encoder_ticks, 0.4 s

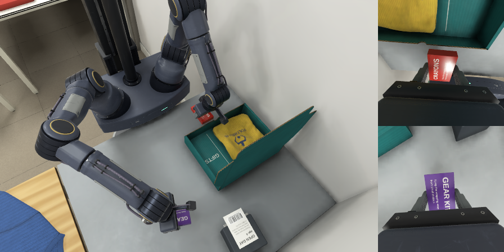R joints 13 59 35 64 -43 65 -44, 627 -139 110, 7 20 -98, 94 -35 0, 64. L joints -43 37 -47 119 8 55 -4, 312 182 111, -34 1 -94, 0 -100 0, 59. Torso joints 474. Base. Camera 781 -181 985, -43 27 -86, 52 85 0
2197,2722,2445,2777,1555,2791,1543,64,1557,2468,1518,3403,2133,2673,2004,59,474,0,0,2048

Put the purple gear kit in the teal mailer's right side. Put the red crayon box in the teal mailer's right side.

2193,2629,2402,2942,1562,2693,1769,59,1587,2532,1559,3285,2163,2729,2019,54,474,0,0,2048
